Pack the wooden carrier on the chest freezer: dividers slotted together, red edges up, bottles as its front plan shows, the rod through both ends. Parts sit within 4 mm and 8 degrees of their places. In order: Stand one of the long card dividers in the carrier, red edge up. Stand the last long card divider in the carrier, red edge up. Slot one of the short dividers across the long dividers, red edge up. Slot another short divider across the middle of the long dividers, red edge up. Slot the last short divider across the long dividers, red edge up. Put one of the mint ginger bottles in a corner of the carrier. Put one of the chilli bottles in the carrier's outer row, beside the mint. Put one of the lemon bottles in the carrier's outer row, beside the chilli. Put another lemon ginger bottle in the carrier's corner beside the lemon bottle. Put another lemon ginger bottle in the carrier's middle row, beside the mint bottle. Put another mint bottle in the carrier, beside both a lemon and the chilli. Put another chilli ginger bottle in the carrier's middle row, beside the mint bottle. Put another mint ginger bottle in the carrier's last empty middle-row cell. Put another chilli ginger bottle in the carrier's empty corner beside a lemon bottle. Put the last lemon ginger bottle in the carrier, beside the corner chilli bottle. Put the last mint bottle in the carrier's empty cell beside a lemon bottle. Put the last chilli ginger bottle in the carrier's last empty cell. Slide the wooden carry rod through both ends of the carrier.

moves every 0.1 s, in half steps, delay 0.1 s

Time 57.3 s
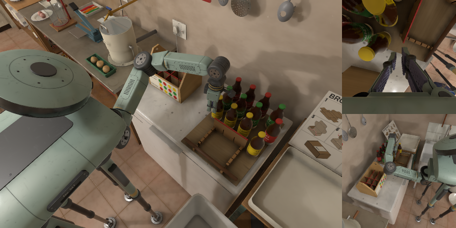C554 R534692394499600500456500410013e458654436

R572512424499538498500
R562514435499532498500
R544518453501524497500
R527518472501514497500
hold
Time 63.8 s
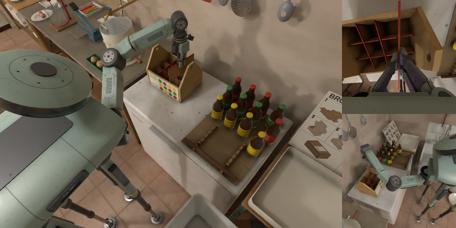C554 R497683470500600500564500423001e416651445

R500506500500484500500
R500514500
R500522500
R500528500
R500530500
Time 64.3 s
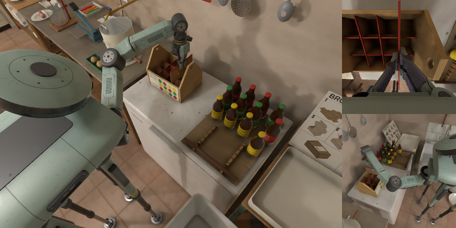C554 R498686470500600500573500432001e415651445

R500542500
R500554500
R500562500
R500564500
R500558500
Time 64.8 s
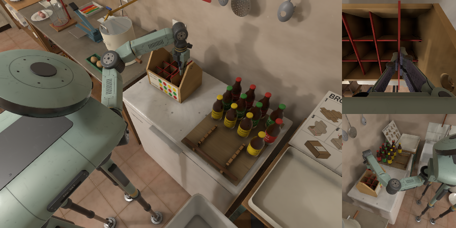C554 R498698470500600500573500432001e412657447

R500546500500498500500
R500534500
R500526500
R500516500
hold
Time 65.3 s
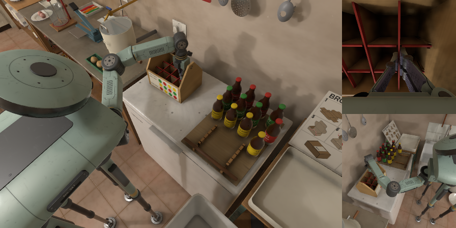C554 R498710470500600500574500432001e411662449

hold
R500500500500500500510
R500500500500500500507
hold
hold
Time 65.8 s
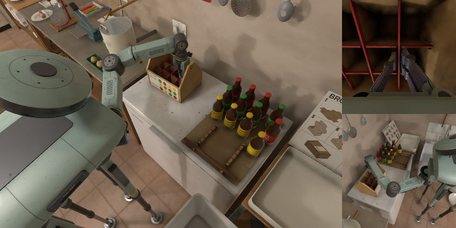C554 R498710470500600500574500432013e411662449

R500486500
R500458500
R504428498502500499500
R509404496503502496500
R514394491505504496500
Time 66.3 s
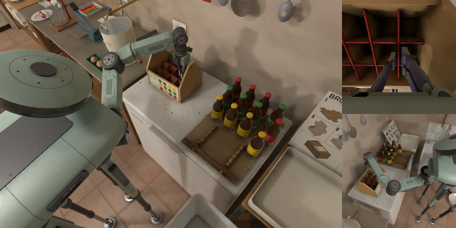C554 R498700469500600501574500432013e412658448

R517388490506506495500
R523392487506506495500
R524402484506506495500
R532420478506506495500
R541444470507504492500
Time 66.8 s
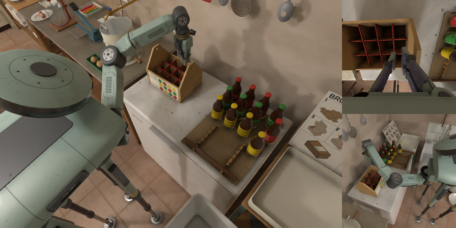C554 R503672466506600506570500429013e418645442

R555470458509504491500
R569494445510506489500e534496497
R582510435510506489533e540506501
R586518433510506489500e550522507
R585518431510506489500e555522505
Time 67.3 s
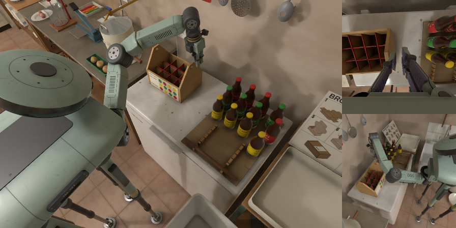C554 R520668453514598514567500425016e426642440

R586518430509506487500e554512497
R586520430511506486500e560518496
R586520430511506486500e567526497
R585520431509506487500e566520491
R585518431509508487500
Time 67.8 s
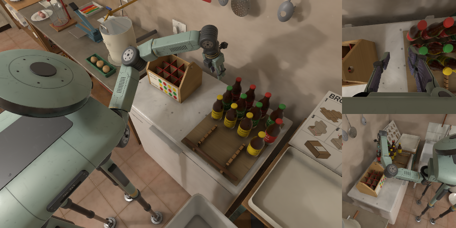C554 R543673434526594521563500422046e442647440

R570518442508506489500e552512484
R548520462505504491500e541526494
R528520480504502494500e529532502
R510510493
hold
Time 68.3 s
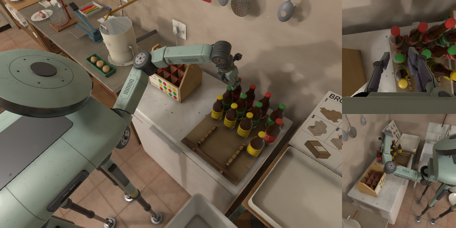C554 R557678423534591526560500420046e456652437

hold
hold
R500516500
R498532501
R499544503
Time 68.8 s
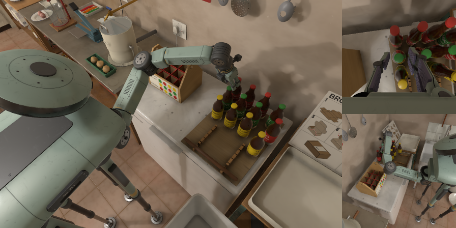C554 R557680423534590526559500420046e456653437

R499542503
R500534500
R499526498
R500516500
hold
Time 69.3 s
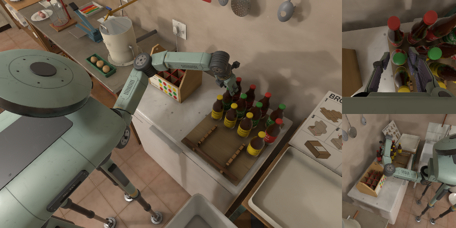C554 R556689423534590526559500420046e455657440

hold
R500498500500500500460
R500498500500500500460
R500500500500500500460
R500500500500500500460
